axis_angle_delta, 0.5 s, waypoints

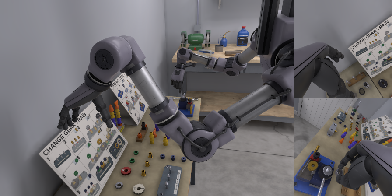R 472 -428 140, 1 0 -100, 15 99 0, 3, tips 14 34 124, 22 60 125, 5 45 63, -12 42 56, -28 39 51. L 593 425 437, 0 0 -100, -100 0 0, 96, tips 15 12 123, 26 -105 124, 5 -106 125, -16 -106 122, -40 -102 103. Base. Camera 272 868 759, 28 -85 -45, -96 -28 -8

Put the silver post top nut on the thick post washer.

right position: -2.0 0.8 -0.9; rotation: 0.03 0.07 1.00 6.6; gripper: 0.0; thumb: 0.4 1.1 -0.3; index: -0.1 -1.0 -0.4; ring: 0.0 0.1 0.0; little: 0.0 0.1 0.0
left position: 0.0 0.0 0.0
base: 0.0 0.0 0.0
